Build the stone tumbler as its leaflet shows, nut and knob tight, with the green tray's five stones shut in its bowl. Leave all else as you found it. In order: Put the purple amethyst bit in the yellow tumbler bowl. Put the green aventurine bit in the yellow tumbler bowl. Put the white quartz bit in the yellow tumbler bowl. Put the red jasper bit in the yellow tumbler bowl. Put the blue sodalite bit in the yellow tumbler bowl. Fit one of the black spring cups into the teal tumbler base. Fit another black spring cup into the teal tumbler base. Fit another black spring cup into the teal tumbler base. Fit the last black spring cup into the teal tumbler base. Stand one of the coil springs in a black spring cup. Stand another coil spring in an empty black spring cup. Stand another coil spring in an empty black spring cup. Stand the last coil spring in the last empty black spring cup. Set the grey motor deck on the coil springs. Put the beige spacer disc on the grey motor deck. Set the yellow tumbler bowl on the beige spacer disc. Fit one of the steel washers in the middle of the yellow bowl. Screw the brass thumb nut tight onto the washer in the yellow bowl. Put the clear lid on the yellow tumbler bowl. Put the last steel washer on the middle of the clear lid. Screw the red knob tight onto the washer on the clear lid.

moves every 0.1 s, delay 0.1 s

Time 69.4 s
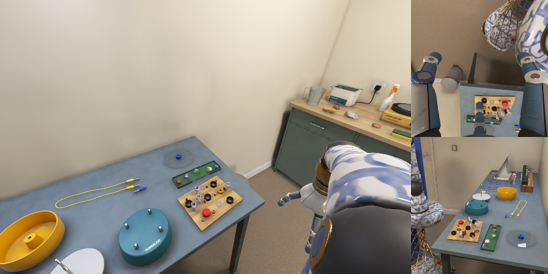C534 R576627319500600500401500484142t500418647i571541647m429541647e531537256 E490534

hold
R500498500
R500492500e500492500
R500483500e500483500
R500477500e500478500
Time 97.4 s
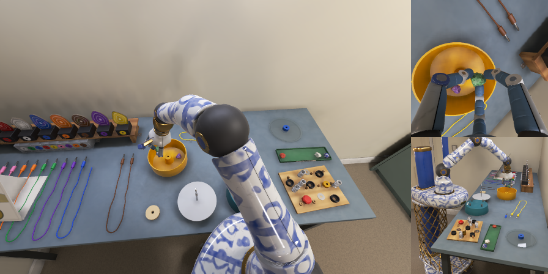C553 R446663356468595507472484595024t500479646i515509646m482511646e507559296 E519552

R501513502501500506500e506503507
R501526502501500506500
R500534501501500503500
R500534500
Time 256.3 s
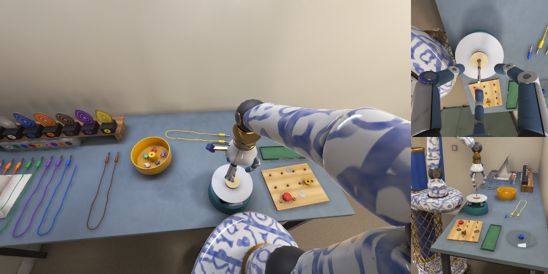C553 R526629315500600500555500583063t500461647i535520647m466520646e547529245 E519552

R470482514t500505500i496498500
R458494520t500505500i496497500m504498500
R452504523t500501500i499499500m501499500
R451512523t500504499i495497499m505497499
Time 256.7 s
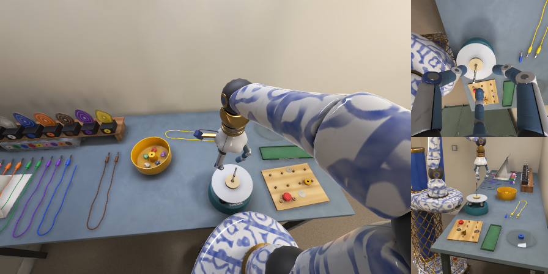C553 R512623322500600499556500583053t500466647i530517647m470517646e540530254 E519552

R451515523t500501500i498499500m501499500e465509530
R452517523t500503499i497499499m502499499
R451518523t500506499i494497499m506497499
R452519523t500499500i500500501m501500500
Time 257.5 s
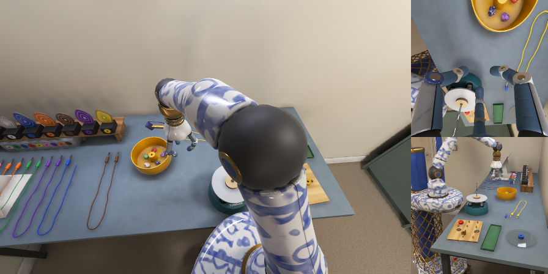C553 R472637341501600499556500583047t500468647i527516647m473516646e510545279 E519552

R454523522
R455524522
R455526522
R457527521
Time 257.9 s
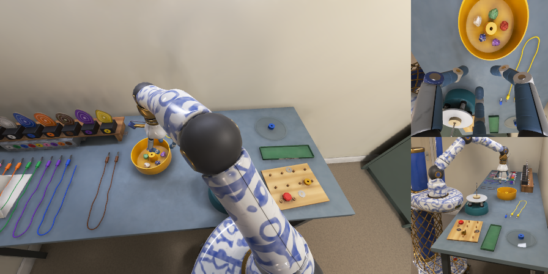C553 R453647350501600499555500583048t500468647i528516647m473516647e497561289 E519552

R460528520
R471524515
R482519509
R492510504
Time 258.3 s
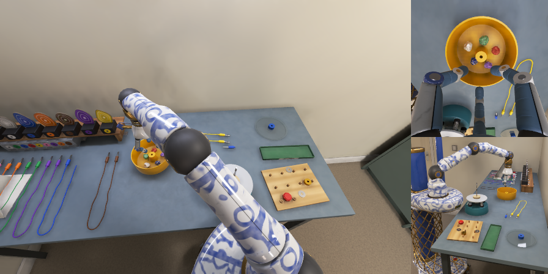C553 R438657357501600499555500583048t500468647i528516647m473516647e489579296 E519552

R497504502
hold
hold
hold
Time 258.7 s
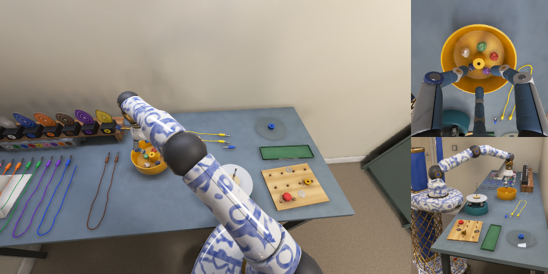C553 R436659358500600500555500583048t500468647i528516647m473516647e489580297 E519552

hold
hold
R500508500
R499517500
R499527499
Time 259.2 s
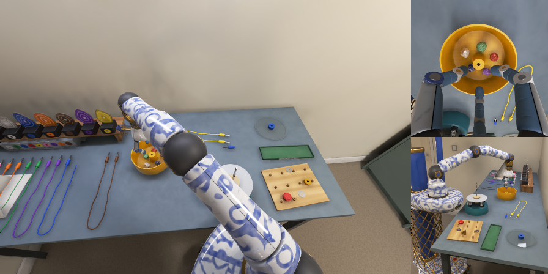C553 R436663358500600500555500583048t500468647i528516647m473516647e488582297 E519552

R499532499
R499529500
R499521500
R500514500
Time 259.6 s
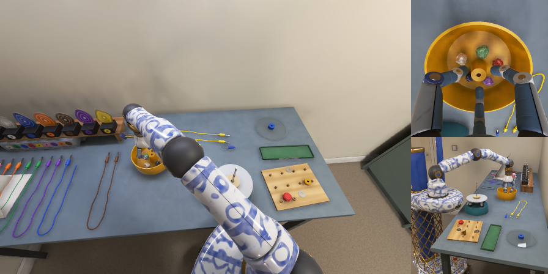C553 R436675357500600500555500583048t500468647i528516647m473516647e487587298 E519552

R500510500
R500506500
hold
hold
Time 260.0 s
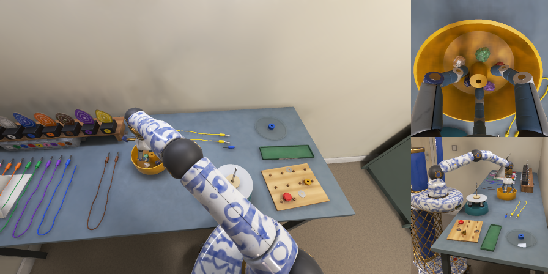C553 R436678357500600500555500583048t500468647i528516647m473516647e486588299 E519552

Rt500503500i497499500m502499500
Rt500506500i495497500m504498500
hold
Rt500506500i495497500m504498500
Rt500506500i495497500m504498500
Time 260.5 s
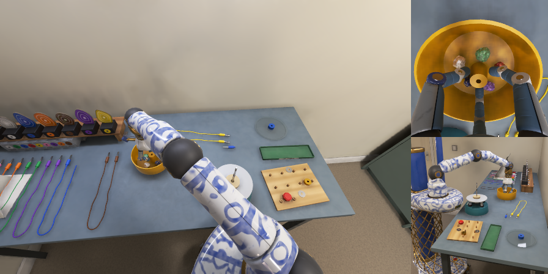C553 R436677357500600500555500583039t500473647i524513647m476514647e486588299 E519552

Rt500506500i495497500m504498500
Rt500501500i495497500m504497500
Ri495497500m502499500
Rt500505498i495497498m505497498
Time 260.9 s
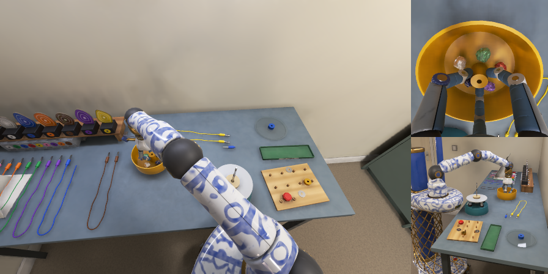C553 R436677357500600500555500583030t500476647i519510648m479512647e486588299 E519552

Rt500512495i488494494m512493494
Rt500516493i484491490m517490491
Ri484491491
hold
Rt500514494m517490491
Ri484491491
Rt500515494
Ri483491491m518489491
Ri483490490m518489490
Rt500515493i482490490
R501495500
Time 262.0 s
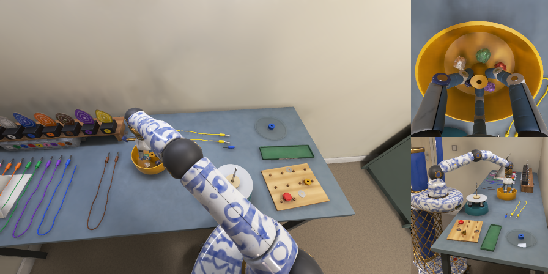C553 R436678357500600500555500583027t500479646i518510646m480512646e486588299 E519552

R501487500
R501474499
R503461498
R507452497
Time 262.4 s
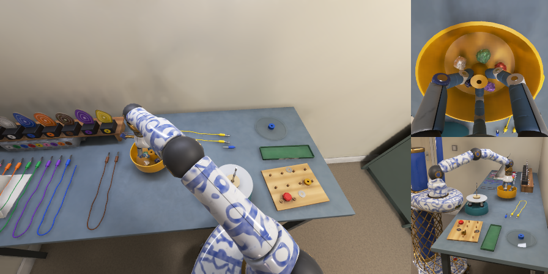C553 R436668357500600500555500583027t500479646i518510646m480512646e488583297 E519552

R513449494
R520451490
R526454487
R532457485e520457479
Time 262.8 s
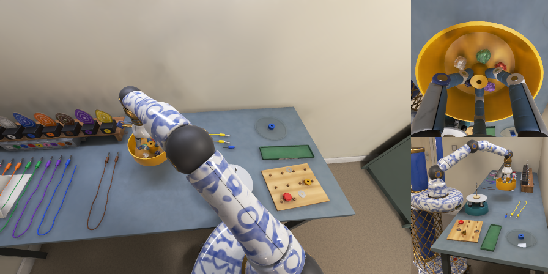C553 R444648354500600500555500583027t500479646i518510646m480512646e494566292 E519552

R535461483
R538465482
R541469481
R543471480
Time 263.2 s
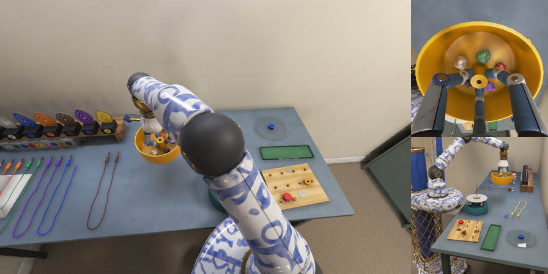C553 R460633346499600500555500583027t500479646i518510646m480512646e506549281 E519552

R544474479
R545477479
R545479479m518488490
R547480479
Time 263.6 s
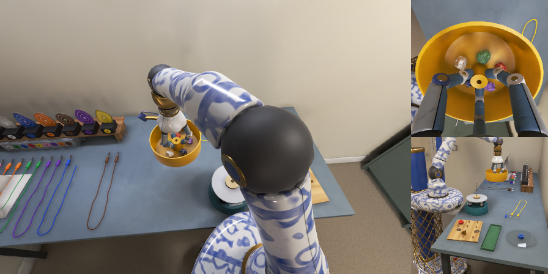C553 R478624337499600500555500583027t500479646i518510646m480512646e520537270 E519552

R548481479
R548484478
R547486478
R548487478
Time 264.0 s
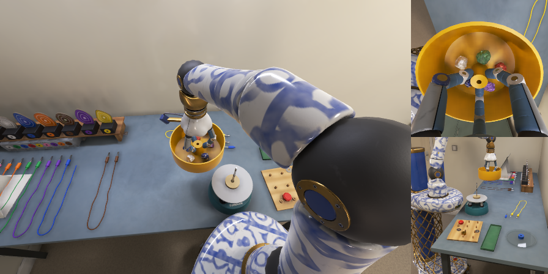C553 R498617328499600500556500583027t500479646i518510646m480512646e534531258 E519552

R549489478
R549492478
R548494478
R540498481
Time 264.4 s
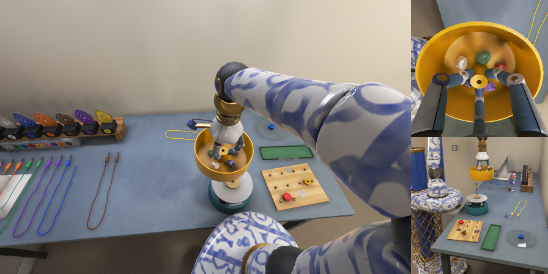C553 R518614319499600500555501583027t500479646i518510646m480512646e547529245 E519552

R528502487
R515504494
R507502498
R502500499500500499500
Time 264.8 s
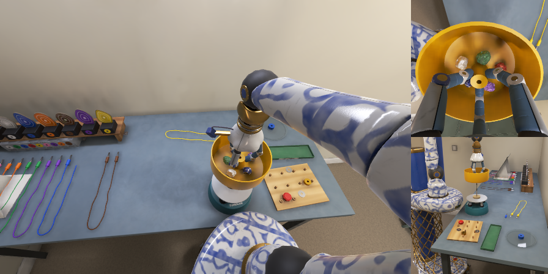C553 R526615315499600500555501583027t500479646i518510646m480512646e551529240 E519552

hold
hold
hold
hold
hold
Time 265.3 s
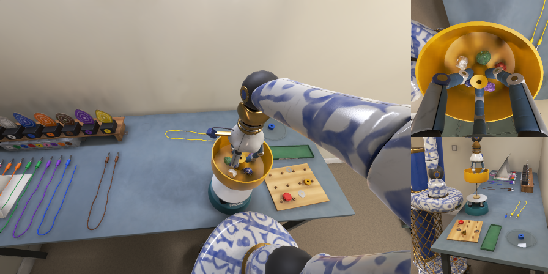C553 R526615315500600500555500583027t500479646i518510646m480512646e551529241 E519552

R500505500
R499512500
R499513501
R499511500
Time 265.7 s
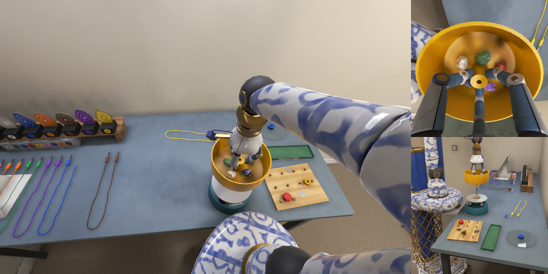C553 R526619315500600500555500583027t500479646i518510646m480512646e550529242 E519552

R500512500
R500516500
R500519500
R500520500
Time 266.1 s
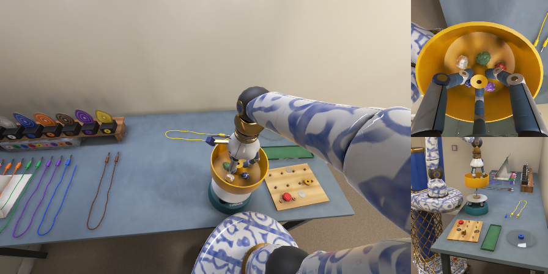C553 R526626315500600500555500583027t500479646i518510646m480512646e548529244 E519552

R501521500
R500522500
R500522500
R500521499
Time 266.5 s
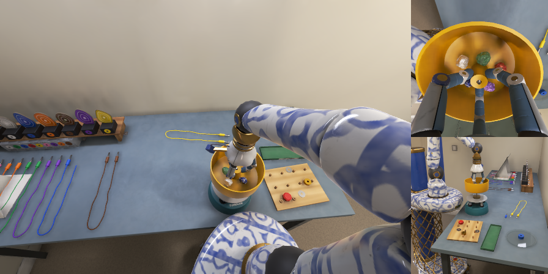C553 R526636315500600500555500583027t500479646i518510646m480512646e545529249 E519552

R500521500
R500520500
R500516500
R501511499
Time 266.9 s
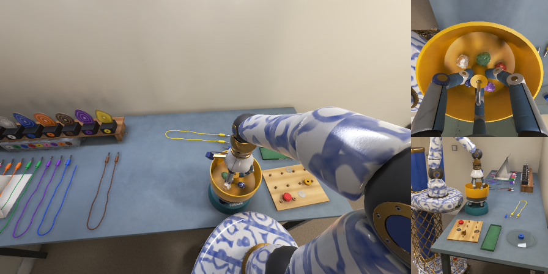C553 R526645315500600500556500583027t500479646i518510646m480512646e541529254 E519552

hold
R500500500
Rt499515494i482491490m519487489
hold
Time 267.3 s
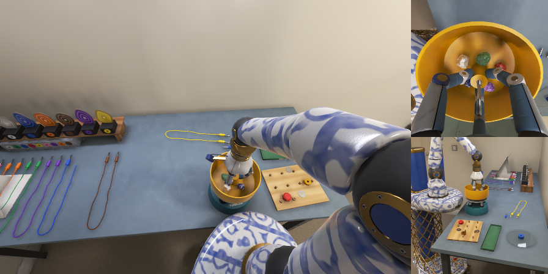C553 R526646315500600500555500583027t500479646i518510646m480512646e541530255 E519552

R500500500t499511496i486493493m514490493
Rt500504498i495497498m505497498
Rt500499500i501500500m500501500
Rt500499500m499501500
Rt500498500i502501500m499501500
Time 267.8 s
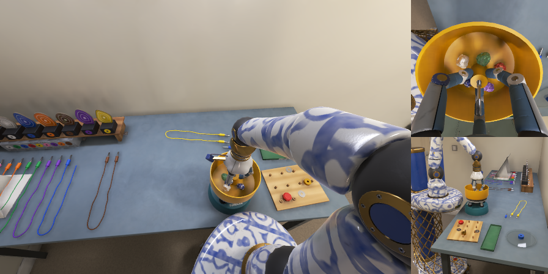C553 R526646315500600500555500583031t500477647i519511647m478513647e541530255 E519552

Rt500498500i502501500m498501500
Rt500494500i506503500m495502500
Rt500493500i507504500m494503500
Rm496502500
Rm499501500
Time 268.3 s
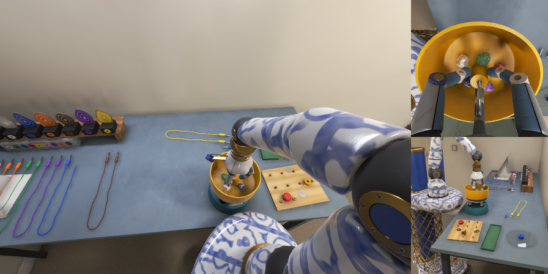C553 R526646315500600500555500583043t500471647i525514647m473515647e541530255 E519552

R500498500
R500491500
R500481500
R501467500
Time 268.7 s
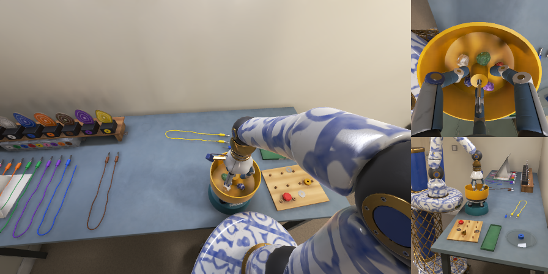C553 R526644315500600500555500583046t500469647i527515647m473516647e542529252 E519552

R501458499
R500461499
R500473500e511500490
R500486501
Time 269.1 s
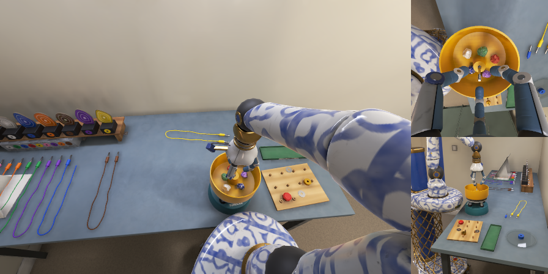C553 R526628315500600500555500583046t500469647i527515647m473516647e548529245 E519552

hold
R500499500
hold
Rt500499500
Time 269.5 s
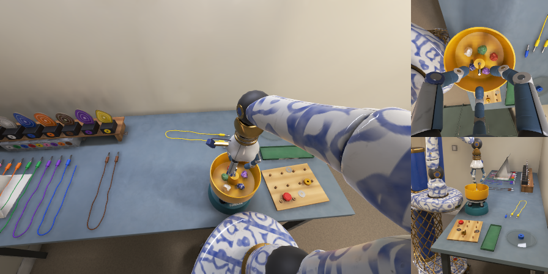C553 R526626315500600500555500583046t500469647i527515647m473516647e549529244 E519552

Rt500492502i506504502m494504502
Rt500477504i521512504m479512504
Rt500461502i535520502m465520502
Rt500458498i538522498m462522498
hold
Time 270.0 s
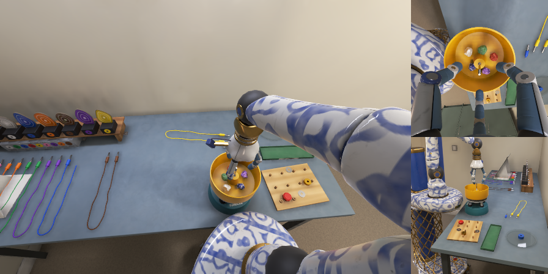C553 R526626315500600500555500583102t500441651i551529651m449529651e549529245 E519552

Rt500485496m486508496
Rt500494498i505503498
hold
Rt500499500
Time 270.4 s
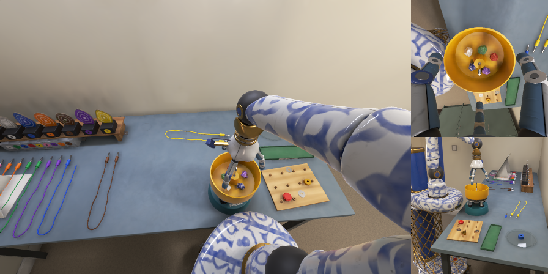C553 R526626315500600500555500583142t500418646i570540647m430541647e549529245 E519552

R502499501500499500500
R510498503500497500500
R520497507500495500500t500505500i497498500m503498500
R528497510500494500500t500510500i492496500m508495500
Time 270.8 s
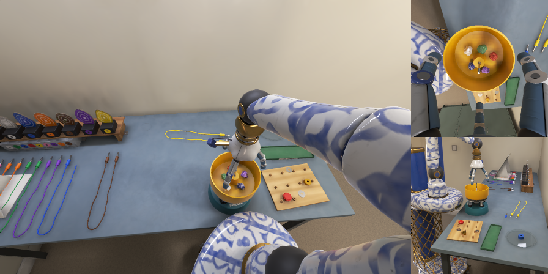C553 R529626316500600500553500585142t500418647i571541647m429541647e549529244 E519552

R533499512500493500500t500512500i490494500m510494500
R534503512500492500500t500511500i490495500m510494500
R534506513500492500500t500508500i491495500m510494500
R534508513500493499500t500506500i491495500m510494500
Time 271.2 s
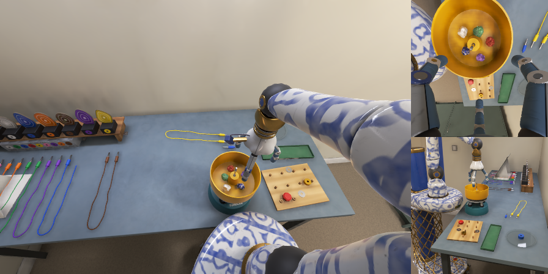C553 R542626321499600500543501590121t500432647i559535647m441534647e548529248 E519552

R533510512500494499500t500505500i491494500m510494500
R532511512501494500500t500505500i491494500m510494500
R532513512501493500500t500506500i491494500m510494500
R531515511500493499500t500508500i490495500m510494500
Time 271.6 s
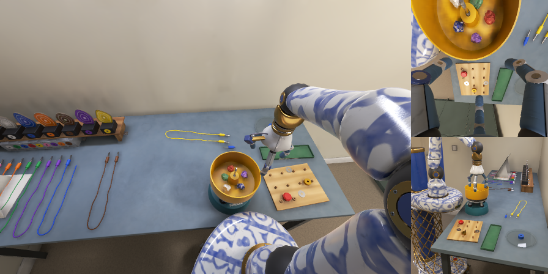C553 R557630326499600500535501594100t500438647i549528647m452527647e545530256 E519552

R531516512500494499500t500508500i490495499m510494497
R530517511501494500500t500509500i490494496m510494493
R530518511501493500500t500508500i490494491m510494489
R530519511501493500500t500508500i489494488m511494489
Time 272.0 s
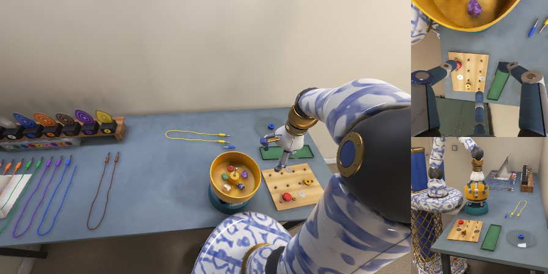C553 R570637330499600500525500597074t500448647i537521645m465520643e542533269 E519552

R528520511500493500500t500510495i490494489m509495492
R528521510500493499500t500512491i496498494m503498496
R527522510501493499500t500512488i497498497m502499498
R526523510501493500500t500512490i497499499m502499499
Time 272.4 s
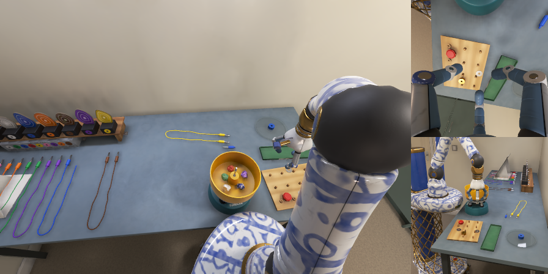C553 R582646335500600499515501599050t500461641i527516633m474515633e544538281 E519552

R526524509501493500500t500508498i497498499m503498499
R525526509501493500500t500501504i492496497m508496497
R523527508501492500500t500496502i499499500m501500500
R520529508501491499500t500500496m499501501
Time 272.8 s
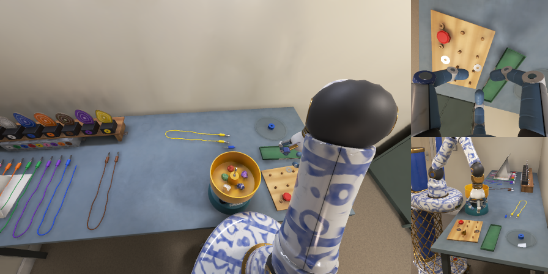C553 R593657339499600499504501600038t500469638i522513631m479512631e551545293 E519552

R516529506501490499500t500503495
R511526504501491500500t500504496i502501501e510515516
R506519502501493500500t500501499i497498499m503498499e506511511
R502510501t500502499i501500500m499500500e503505505
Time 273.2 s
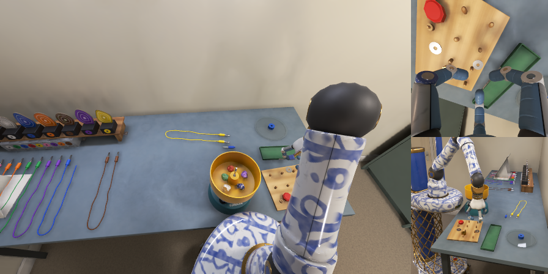C553 R599669341499600500491500600040t500471633i524514632m476514633e556551300 E519552

R500503500t500501500
R500500500500500500500
R500500500
hold
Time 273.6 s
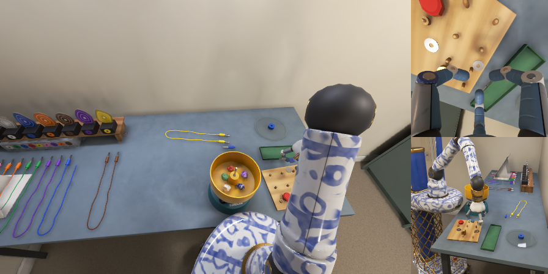C553 R599670341500600500489500599040t500472633i524513632m476514632e556552300 E519552

hold
hold
R500507500
R500515499
R501523499
